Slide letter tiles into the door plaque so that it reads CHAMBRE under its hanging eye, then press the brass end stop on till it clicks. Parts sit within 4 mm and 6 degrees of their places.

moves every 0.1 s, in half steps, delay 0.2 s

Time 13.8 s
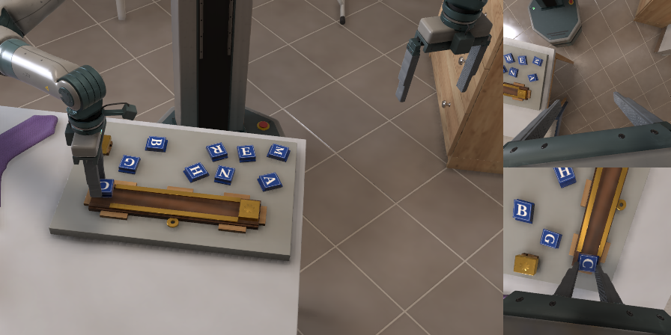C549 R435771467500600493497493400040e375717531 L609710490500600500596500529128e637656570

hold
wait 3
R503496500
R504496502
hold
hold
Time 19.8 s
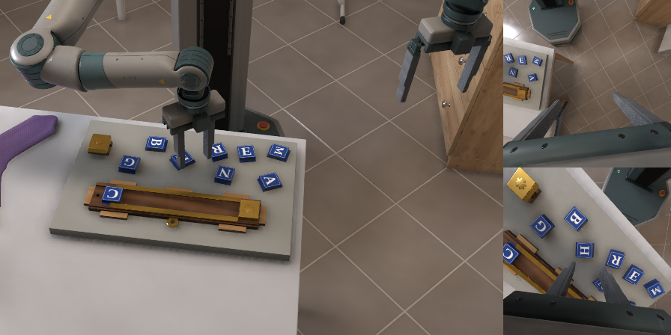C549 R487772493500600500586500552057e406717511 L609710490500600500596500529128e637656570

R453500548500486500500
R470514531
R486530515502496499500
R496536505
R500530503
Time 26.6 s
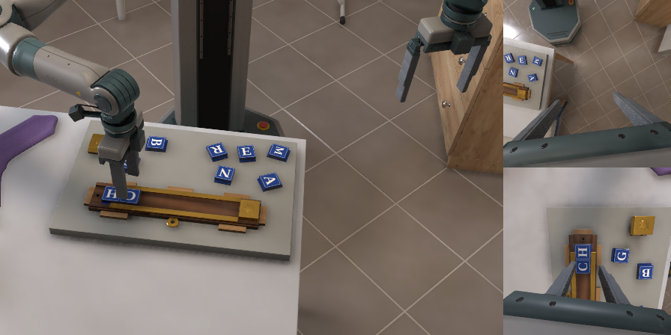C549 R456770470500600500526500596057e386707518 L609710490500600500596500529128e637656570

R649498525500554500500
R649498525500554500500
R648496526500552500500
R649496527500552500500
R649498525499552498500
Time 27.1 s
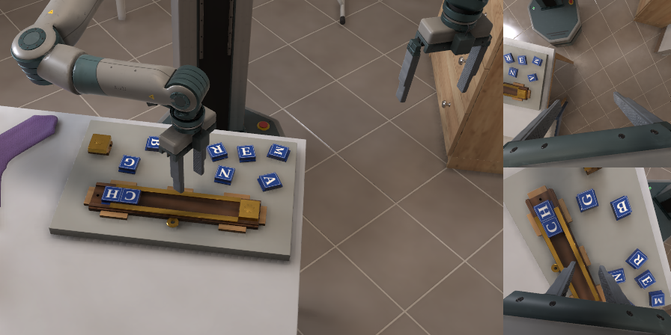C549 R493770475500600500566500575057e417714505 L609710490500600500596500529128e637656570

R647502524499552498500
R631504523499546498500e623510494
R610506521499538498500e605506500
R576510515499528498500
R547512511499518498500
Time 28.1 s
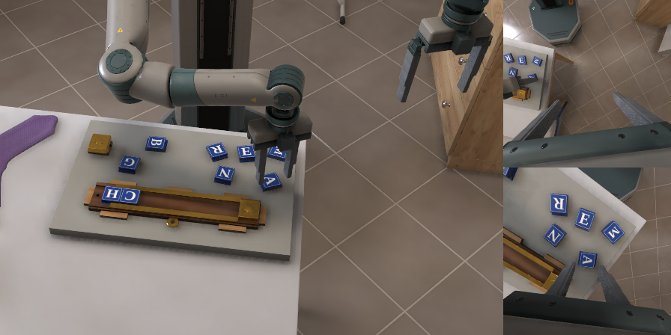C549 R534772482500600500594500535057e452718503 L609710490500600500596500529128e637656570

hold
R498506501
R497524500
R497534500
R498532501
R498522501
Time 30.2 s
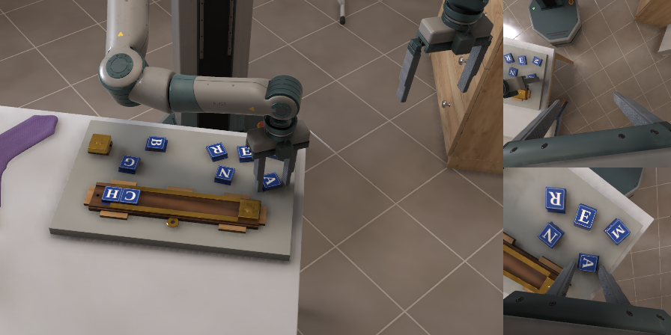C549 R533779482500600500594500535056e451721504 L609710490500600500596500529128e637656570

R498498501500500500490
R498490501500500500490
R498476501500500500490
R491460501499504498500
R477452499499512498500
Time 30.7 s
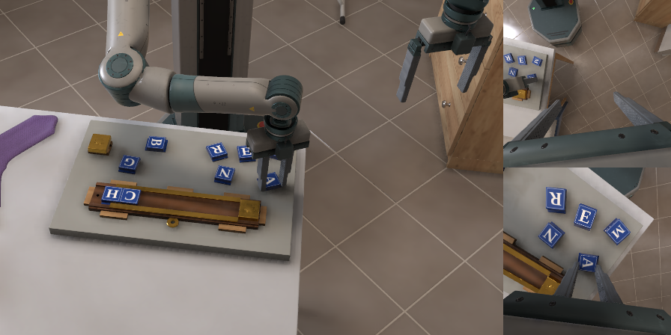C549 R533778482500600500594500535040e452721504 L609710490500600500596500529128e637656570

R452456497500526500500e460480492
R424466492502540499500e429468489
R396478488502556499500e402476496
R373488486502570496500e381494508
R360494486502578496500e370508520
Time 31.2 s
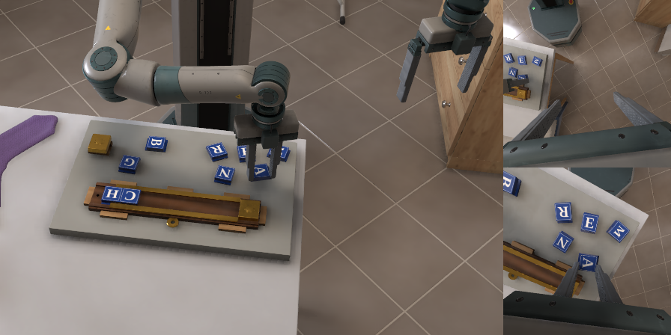C549 R524770480501600499598500518040e444716502 L609710490500600500596500529128e637656570

R354498483500580497500e373510528
R353498481500580497500e375506534
R354500483500580500500
R354498483499582498500
R354498483499582498500
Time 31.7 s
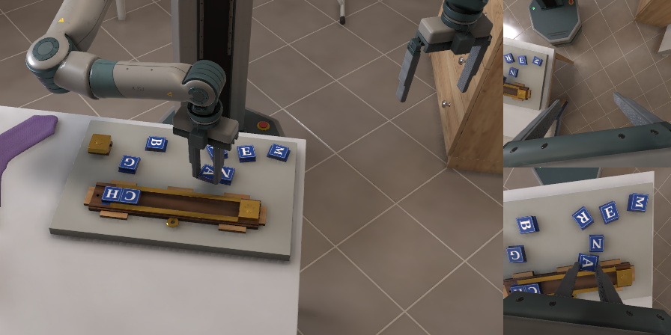C549 R489769476503600498588496453040e410717509 L609710490500600500596500529128e637656570

R354498483499582498500
R354498483499580498500
R354500483497580500500e405480557
R354500483497580500500
R364502483498576501500
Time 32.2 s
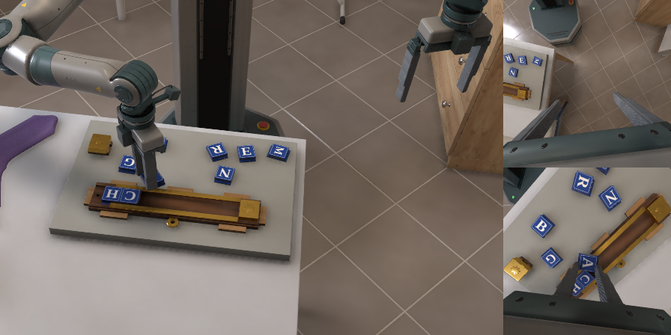C549 R460769472503600495548495412040e389716519 L609710490500600500596500529128e637656570

R380506486498566501500
R407512490498552501500
R437514493498536501500
R464512498498520501500
hold
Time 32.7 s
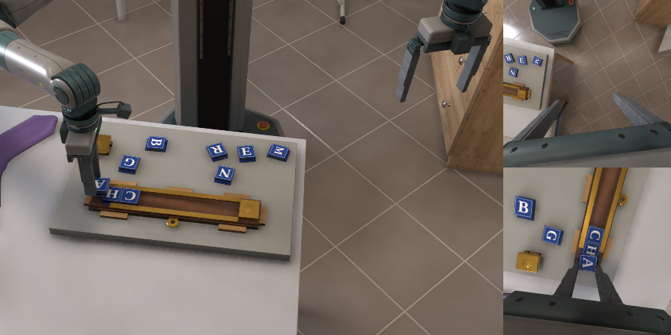C549 R432771468500600494498494400040e372712531 L609710490500600500596500529128e637656570

hold
R501498502
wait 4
R504496502
hold
hold
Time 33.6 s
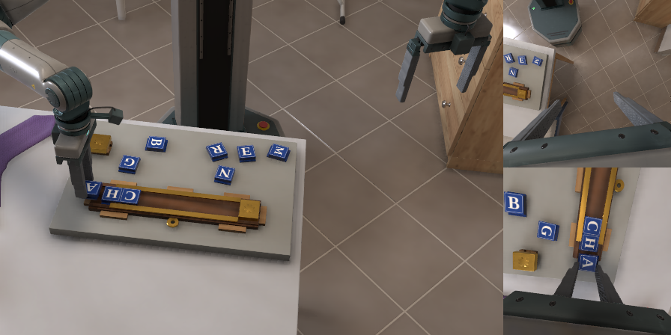C549 R429772468499600493492493401040e370711533 L609710490500600500596500529128e636656570

hold
R502506503
R502516503499502498500
R503518505
R502512503
R502504506
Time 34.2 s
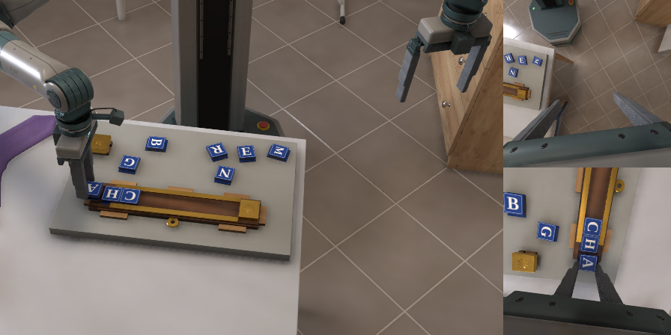C549 R430774468500600493491493401040e370712533 L609710490500600500596500529128e636656570

R502502506
R502502506507500500500
R504502502514500500500
R513502501514500500500
R524500500
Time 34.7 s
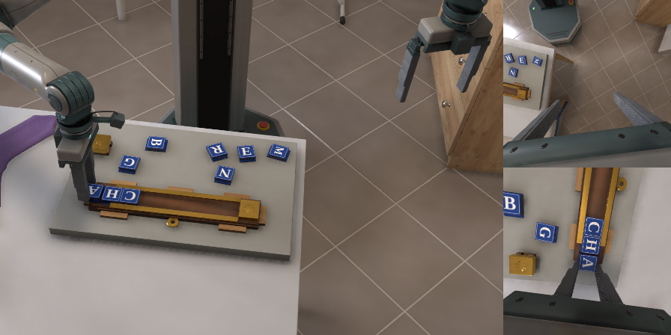C549 R430776469500600495491495401040e371713533 L609710490500600500596500529128e636656570

R540498498
R552498498
R549498497
R538498498
R522498499
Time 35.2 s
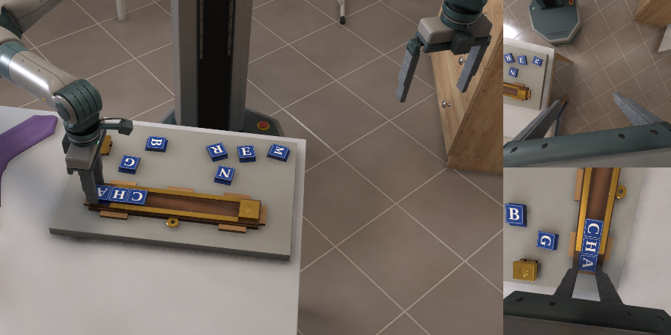C549 R436776468500600500491500400040e376715528 L609710490500600500596500529128e636656570

hold
hold
hold
R501498502500500500517
hold
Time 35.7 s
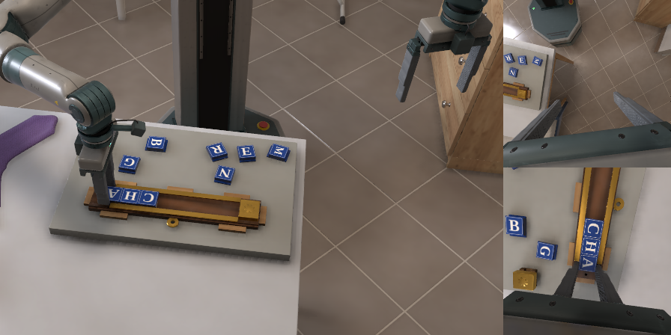C549 R441776468500600500491500400040e380716526 L609710490500600500596500529128e637656570

hold
hold
R500490503
R500476503
R506466505499496498500e503482490
R519466509499492498500
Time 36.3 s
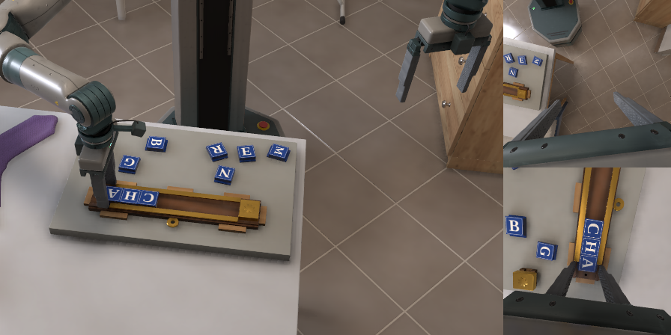C549 R441776468500600500491500400057e380716526 L609710490500600500596500529128e637656570

R543474519500484500500
R570480529500472500500
R595486538500462500500
R617492548500454500500
R628496554500448500500
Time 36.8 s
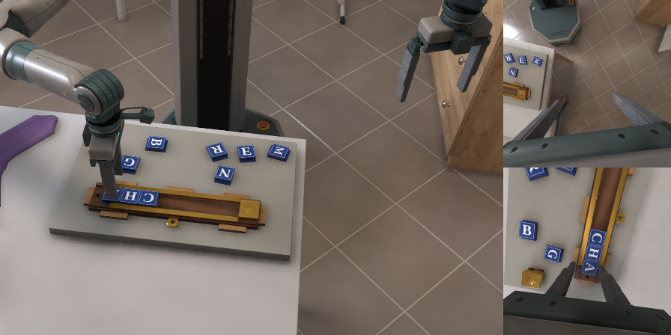C549 R450770471501600500504500400057e384715522 L609710490500600500596500529128e636656570

R635498557500446500500
R637498555500446500500e594498449
R637498555500446500500e598486448
R634496555500446500500e601490453
R635496557500444500500e608488456
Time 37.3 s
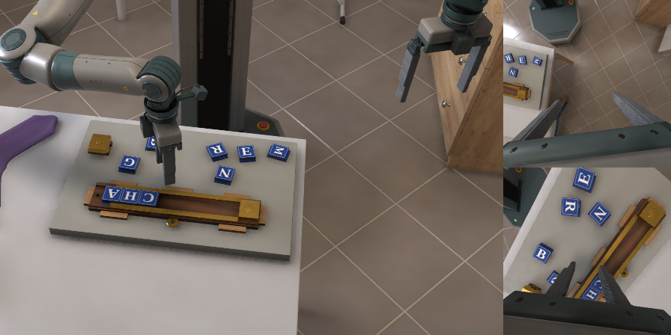C549 R479770482500600500543500410057e403717512 L609710490500600500596500529128e637656570

R635498557500444500500e612478458
R634498555500446500500
R634498555502446499500
R632500556502446499500
R624502552500450497500
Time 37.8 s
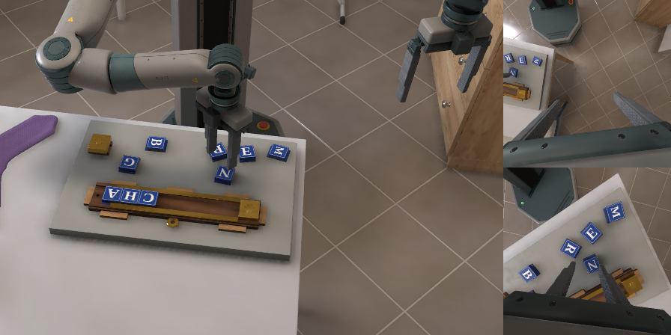C549 R506769493499600499574500433057e423714504 L609710490500600500596500529128e637656570

R608506546499456498500
R584508536499466498500
R557510526499476498500
R532510514499486498500e530498501
Re513498501
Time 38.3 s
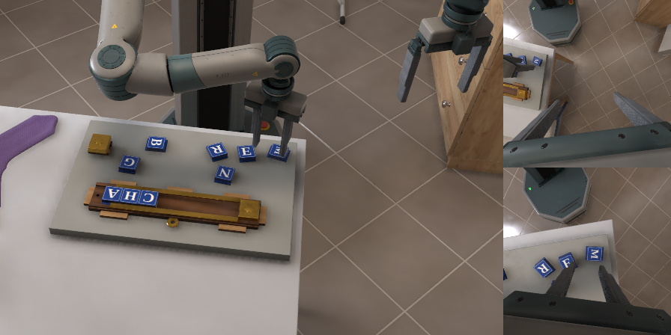C549 R533771504499600500593501464057e449715502 L609710490500600500596500529128e637656570

R502500503
hold
hold
hold
hold
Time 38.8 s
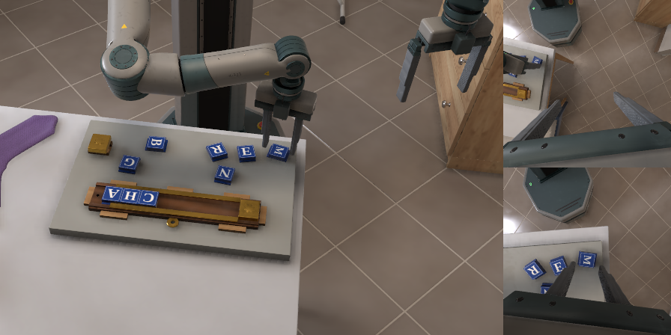C549 R537772506500600499595500470057e453715502 L609710490500600500596500529128e637656570

hold
R496500501
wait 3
R496514501
R496530501
R496536501
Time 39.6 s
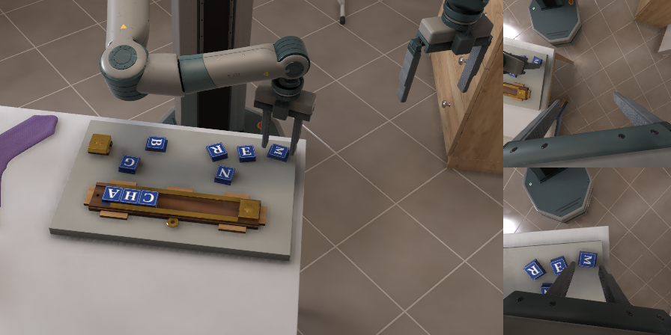C549 R537772505500600499595500470057e452715502 L609710490500600500596500529128e637656570

R498528501
R498516501
hold
hold
hold
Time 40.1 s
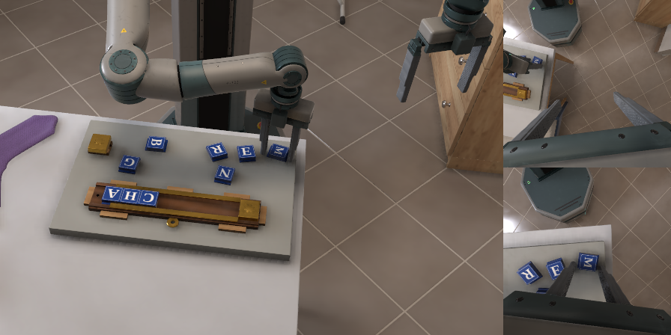C549 R537779505500600500595500470057e452719503 L609710490500600500596500529128e637656570

R497498502502500499460
R497498502502500499460
R498498501500500500460
R498498501500500500490
R498496501500500500490
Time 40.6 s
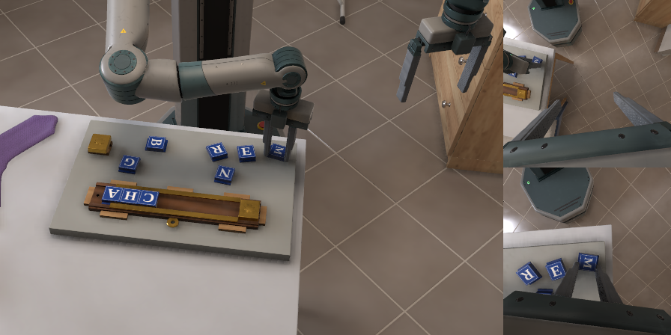C549 R536779505500600500595500470040e452719504 L609710490500600500596500529128e637656570

R498482501500500500490
R496468501
R486456498500504500500
R470454492500510500500
R444460483500520500500
R418470474499528498500
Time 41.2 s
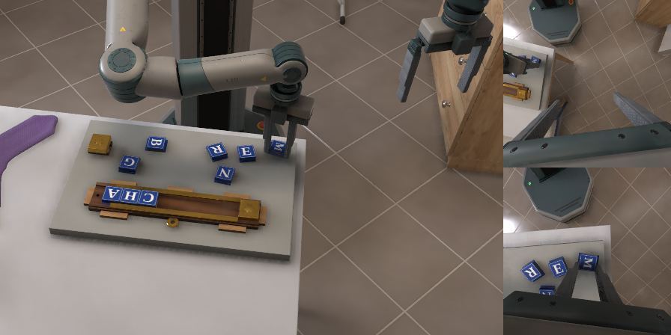C549 R535774505500600500595500468040e450716502 L609710490500600500596500529128e637656570

R393484465500538497500e394492502
R375492458499544498500
R367496457499548498500
R366498455499548498500
R366498455499548498500
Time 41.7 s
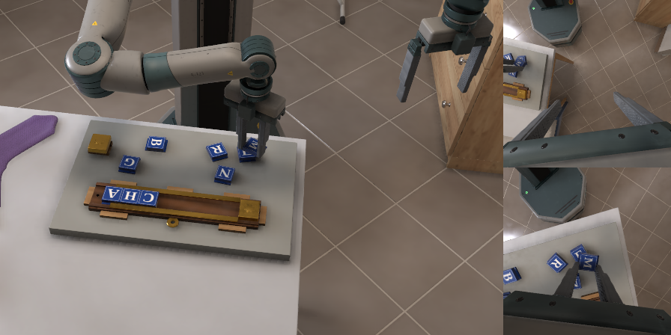C549 R514769498502600499583498445040e426714503 L609710490500600500596500529128e637656570

R366500455500548500500
R366498455500548500500
R367498457497548500500e392482544
R367498457497548500500
R366498455497550500500
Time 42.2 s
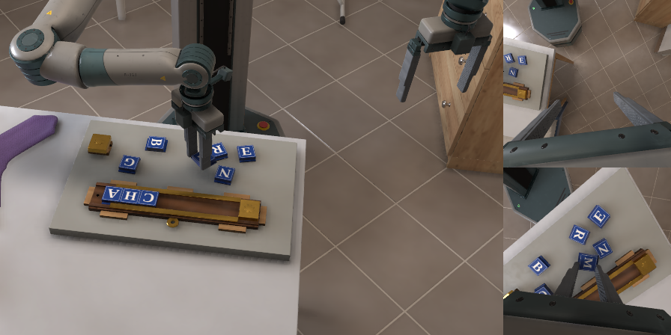C549 R484769487502600498557497418040e399712512 L609710490500600500596500529128e637656570

R366498455497550500500
R366500455497548500500
R366500455497548502500
R367502457497548502500
R382506461497542502500e447482542
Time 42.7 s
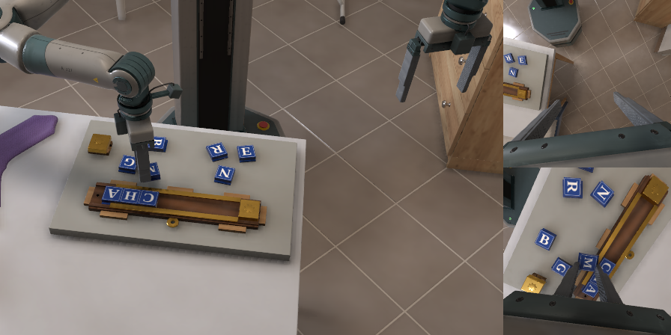C549 R454769476502600495522495403040e378708524 L609710490500600500596500529128e637656570

R401508467497536500500e460484533
R431514478497526500500e474492523
R455514488498516501500
R478510496498508501500
R493502500
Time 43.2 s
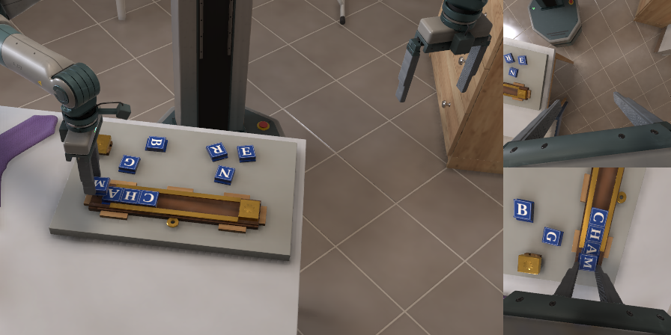C549 R432771469500600494495494400040e370705531 L609710490500600500596500529128e637656570

hold
hold
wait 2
R504496502
hold
R504496502
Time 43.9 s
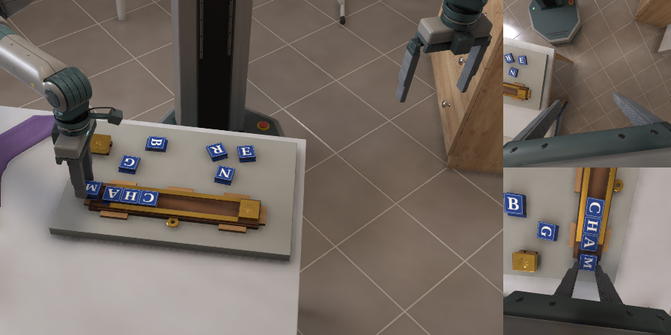C549 R429773468500600493491493401040e369705533 L609710490500600500596500529128e637656570

hold
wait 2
R501508504
R501516504
R501518504
R502510503
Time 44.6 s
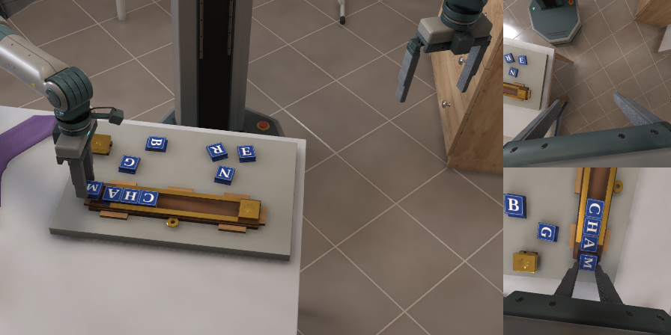C549 R430773468500600493491493401040e369705532 L609710490500600500596500529128e637656570

R501504504
R502502506
R501502504507500500500
R504502502514500500500
R513502501
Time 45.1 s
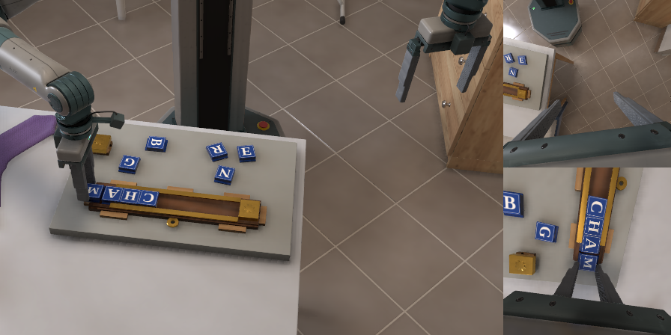C549 R430776469500600493491493401040e369707533 L609710490500600500596500529128e637656570

R526500499507500500500
R542500497
R554500496
R550500499
R540498498
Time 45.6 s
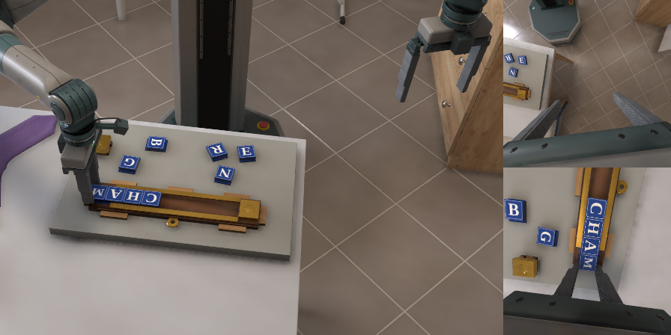C549 R435776468500600500491500400040e375709527 L609710490500600500596500529128e637656570

R524498500
hold
hold
hold
R501500502500500500517
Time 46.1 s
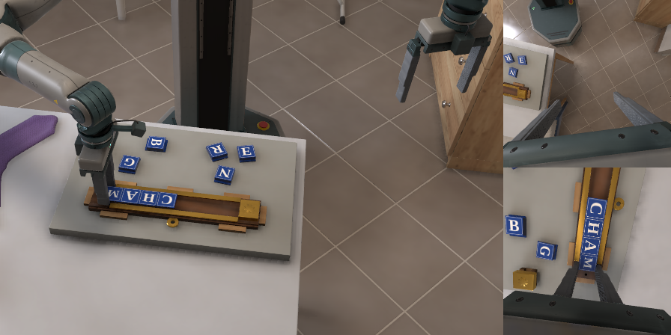C549 R441776468500600500491500400040e378710525 L609710490500600500596500529128e637656570

hold
R500498503
hold
R500494503
R501482502
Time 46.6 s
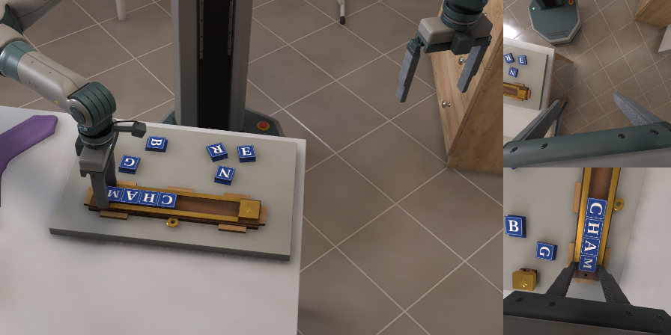C549 R441777468500600500491500400057e378710525 L609710490500600500596500529128e637656570

R502470503499498498500
R505466511499490498500
R511470522500478500500
R520476539500458500500e499486496
R532482556500438500500
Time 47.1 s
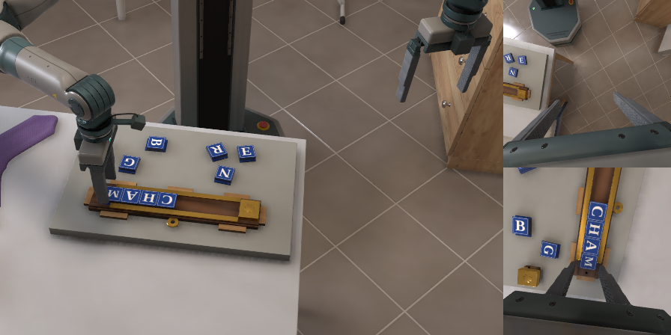C549 R442772469500600500497500400057e377708525 L609710490500600500596500529128e637656570

R542490573500418500500
R547494584500404500500
R550498592500398500500
R551498594500396500500
R551500594503396500500
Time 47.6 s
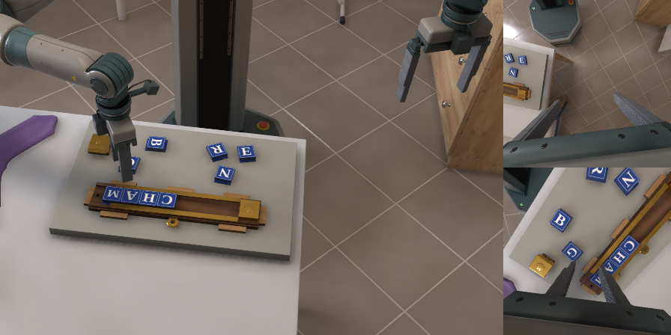C549 R451769485500600499556499417057e376707526 L609710490500600500596500529128e636656570

R550502592503396500500e520506486
R546506583503408500500e517504486
R538506568502422499500
R526510550500444500500
R516510533500464500500
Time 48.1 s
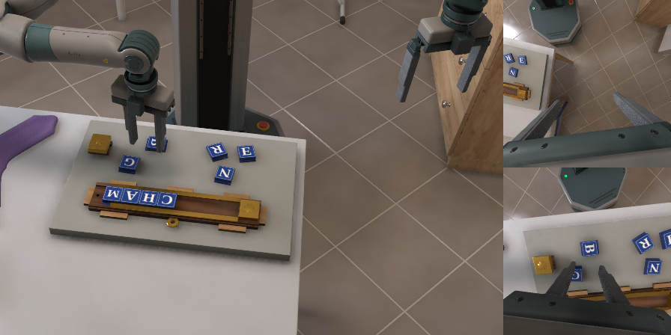C549 R461771503500600500598500478057e379708524 L609710490500600500596500529128e636656570

R508508519502482499500
hold
R502500503
hold
hold
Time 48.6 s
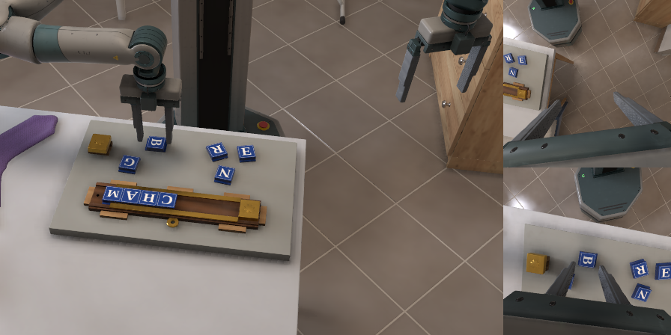C549 R463772507500600500600500495057e380709523 L609710490500600500596500529128e636656570

hold
hold
R500500503
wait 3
R498514501498500501500
R498530501
R498536501
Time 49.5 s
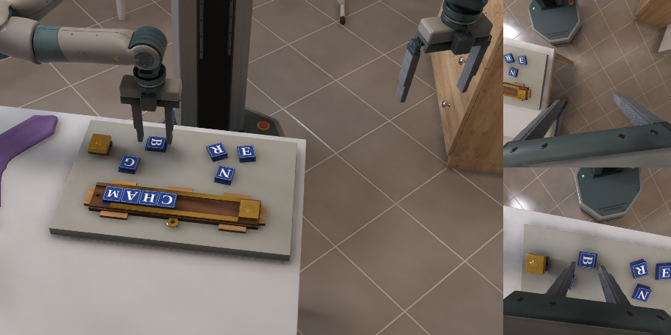C549 R463773508501600500600499495057e380709523 L609710490500600500596500529128e637656570

R500528503
R500516503
hold
hold
hold
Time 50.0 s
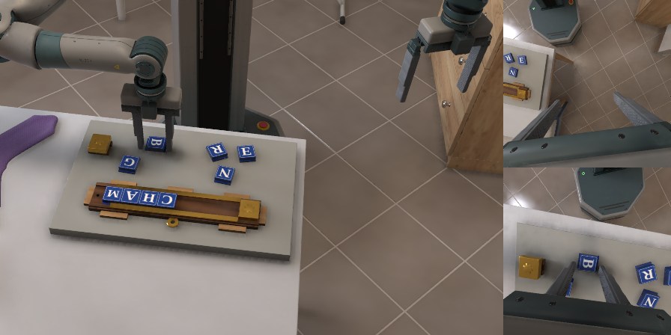C549 R463779508500600500600500495057e380712524 L609710490500600500596500529128e636656570

R500498500500500500460
R498498501500500500460
R500498503500500500460
R500498503500500500490
R501496502500500500490
